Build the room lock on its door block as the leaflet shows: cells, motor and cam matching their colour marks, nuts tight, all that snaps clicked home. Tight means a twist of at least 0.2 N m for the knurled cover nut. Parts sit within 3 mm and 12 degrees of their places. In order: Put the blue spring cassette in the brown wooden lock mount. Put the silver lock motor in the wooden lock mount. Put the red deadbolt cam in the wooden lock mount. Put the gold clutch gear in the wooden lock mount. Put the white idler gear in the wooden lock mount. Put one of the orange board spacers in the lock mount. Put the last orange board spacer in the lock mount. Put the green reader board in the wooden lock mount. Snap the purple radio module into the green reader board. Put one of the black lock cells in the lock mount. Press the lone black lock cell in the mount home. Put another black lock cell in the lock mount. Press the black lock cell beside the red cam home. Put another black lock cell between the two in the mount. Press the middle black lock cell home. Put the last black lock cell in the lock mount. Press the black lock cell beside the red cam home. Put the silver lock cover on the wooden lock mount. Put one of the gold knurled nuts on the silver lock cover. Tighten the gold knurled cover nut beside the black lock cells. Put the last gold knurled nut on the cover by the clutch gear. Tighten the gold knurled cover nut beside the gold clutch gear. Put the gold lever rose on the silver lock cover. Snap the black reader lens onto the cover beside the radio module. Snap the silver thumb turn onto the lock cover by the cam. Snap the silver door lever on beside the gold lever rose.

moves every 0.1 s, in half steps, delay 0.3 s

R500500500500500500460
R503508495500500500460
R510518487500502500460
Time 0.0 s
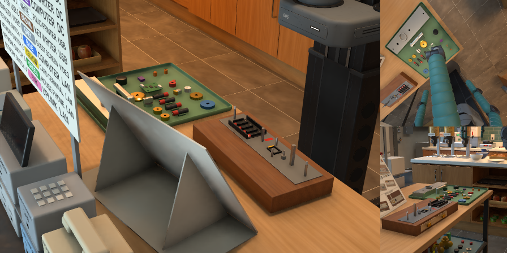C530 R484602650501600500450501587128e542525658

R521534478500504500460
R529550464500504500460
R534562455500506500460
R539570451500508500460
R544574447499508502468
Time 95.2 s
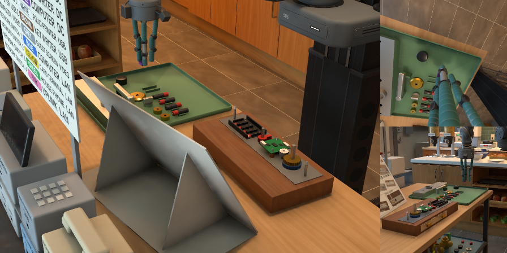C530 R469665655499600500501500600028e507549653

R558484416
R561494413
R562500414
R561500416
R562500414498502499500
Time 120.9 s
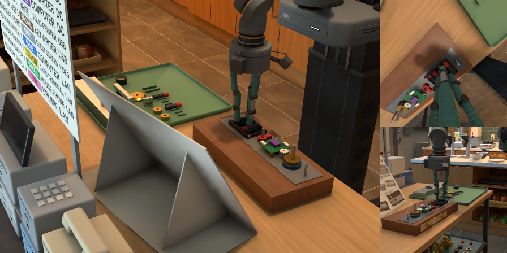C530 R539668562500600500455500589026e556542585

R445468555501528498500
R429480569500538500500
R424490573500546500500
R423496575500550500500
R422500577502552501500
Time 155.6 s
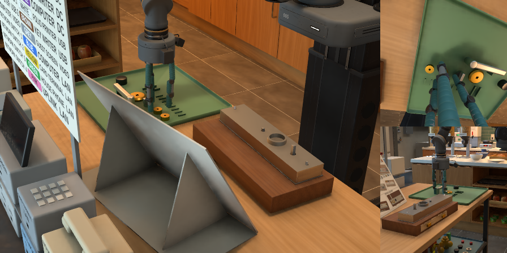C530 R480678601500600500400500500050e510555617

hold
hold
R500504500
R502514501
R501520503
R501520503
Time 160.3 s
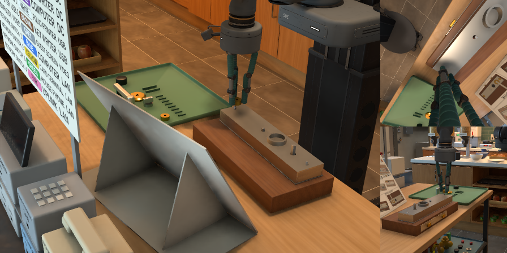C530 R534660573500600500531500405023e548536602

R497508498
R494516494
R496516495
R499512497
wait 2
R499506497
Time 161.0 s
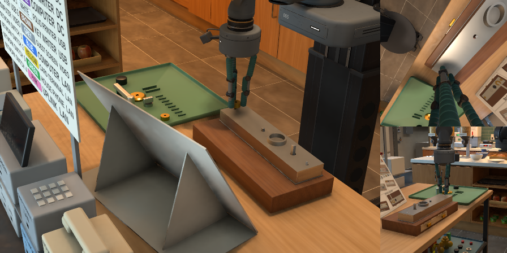C530 R533662573500600500531500405023e547537600

R499500497
R498494499
R500490500
hold
R500496500
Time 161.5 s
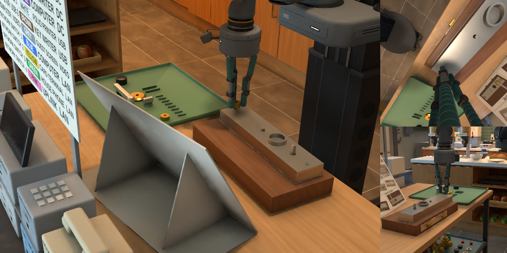C530 R533662572500600500531500405023e547537600

hold
hold
hold
R500508500
R498514499
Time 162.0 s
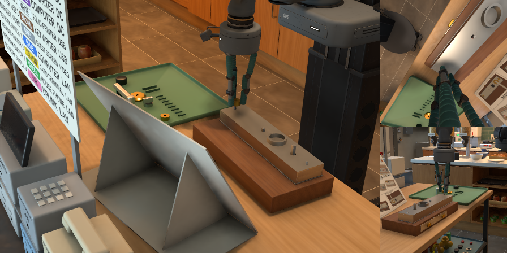C530 R533660572500600500531500405023e547537601

R498514499
R500510500
R500506500
hold
hold
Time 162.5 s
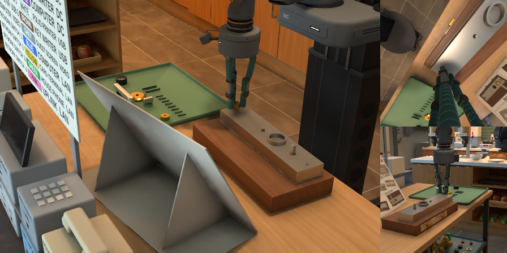C530 R533663572500600500531500405023e547538600

R498506499500548500500
R498506499500598500500
R498506499498616499500
R498504499498616499500
R498504499500618500500
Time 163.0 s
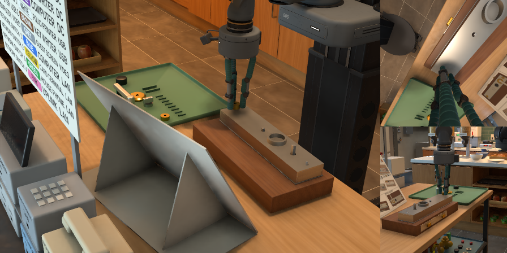C530 R533663573500600500517500401023e546538599

R499504497500618500500
R499504497498616499500
R499504497498618499500
R499504497498618499500
R499504497498616499500
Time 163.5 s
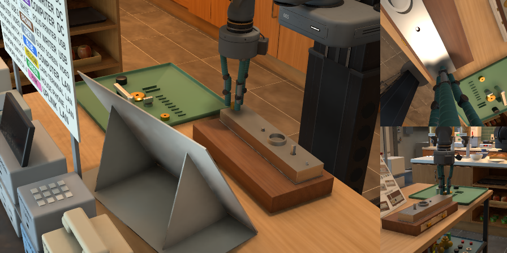C530 R533663573500600500419500441023e548538597

R499504497498616499500
R498504496498618499500
R498504496499616502500
R498504496499616502500
R498504496497616501500
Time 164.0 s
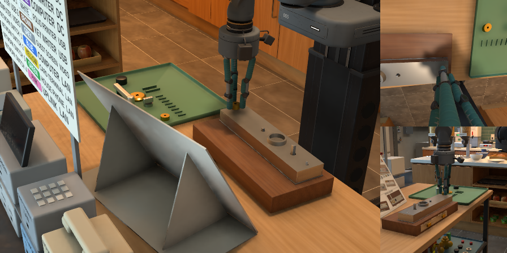C530 R533663573500600500411500546023e549537596

R497504498497618501500
R497504498497616501500
R497504498497618501500
R497504498499618502500
R497504498500618500500
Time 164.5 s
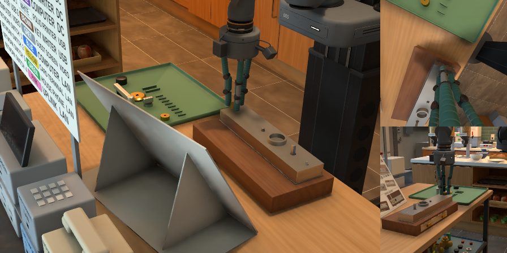C530 R533663573500600500501500600023e552538594

R497504498498618499500
R497502498499616502500
R497502498499618502500
R497502498499610502500
R496502500500568500500
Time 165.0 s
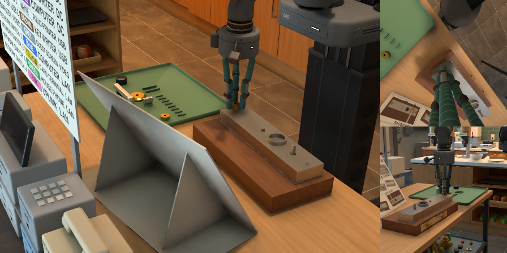C530 R533663573501600500591499542023e554539594

R496502500500522500500
hold
hold
R496502500499454502510
R497502498499408502508
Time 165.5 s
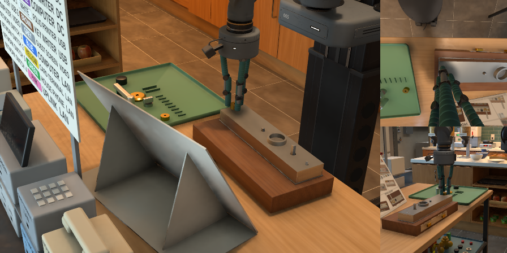C530 R533663572501600500595500470023e556539593

R497502498502392501500
R500502500502390501500
R502500501500390500500
R502498501500390500500
R502500501500392500500
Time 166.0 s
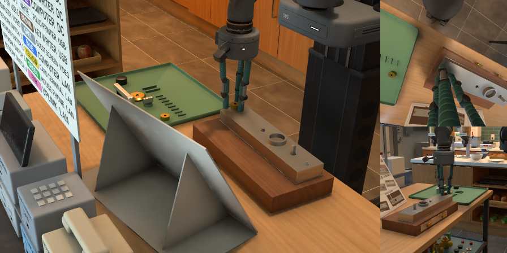C530 R533664572500600500597500524031e555539593

R500502500501392498500
R500500500501390498500
R500500500500390500500
R500500500500392500500
R500500500500390500500
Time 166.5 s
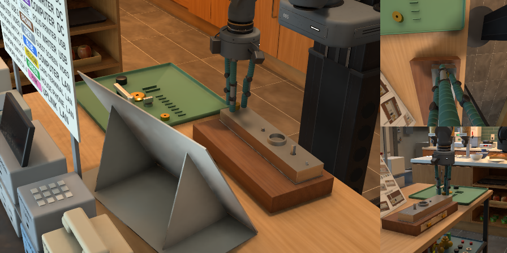C530 R533664572500600500527500596031e552538594

R500500500500390500500
R500500500500390500500
R500500500500390500500
R500500500500390500500
R500500500502392501500
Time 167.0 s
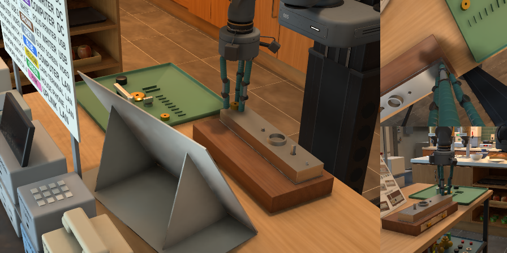C530 R533664572500600500430500571031e550537595

R500500500502392501500
R500500500501392498500
R500500500501390498500
R500500500500392500500
R500500500500392500500e500500500
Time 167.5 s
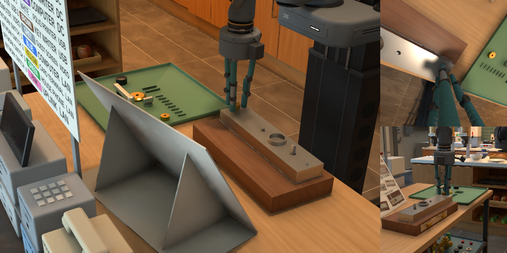C530 R533664572499600500403499474031e548538597

R500500500500390500500
R503500499502390501500
R500500500502390501500
R499500502500398500500
R500500500500438500500
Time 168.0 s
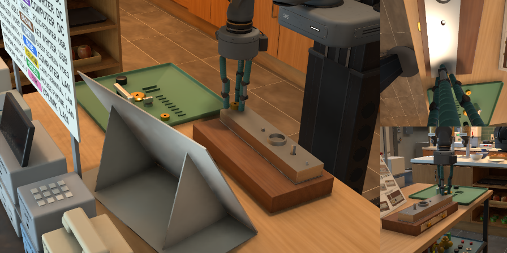C530 R533663572500600500474500403031e547538598

R500500500500480500500
hold
hold
R500500500498550499490
R500500500498600499500
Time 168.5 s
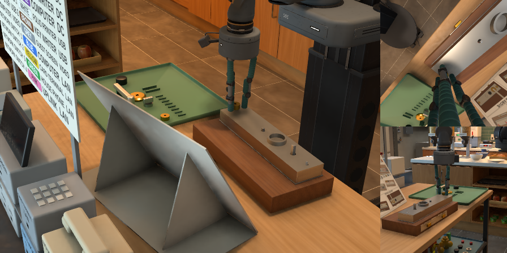C530 R533663572500600500544500410031e546538599

R500500500500616500500
R500500500500616500500
R500500500500616500500
R500500500500616500500
R500500500500616500496
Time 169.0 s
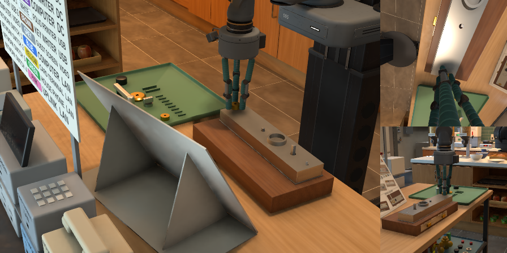C530 R533663573500600500485500401024e547538598

R500500500498616499500
R500500500498616499500
R500500500498616499500
R500500500498616499500
R500500500498616499500
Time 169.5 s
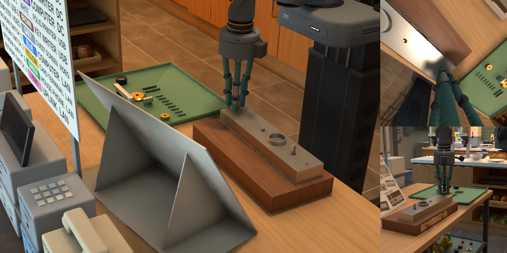C530 R533664573500600500405500469024e548538596

R501500498498616499500
R501500498498616499500
R501500498498616499500
R501500498498616499500
R499500497500616500500
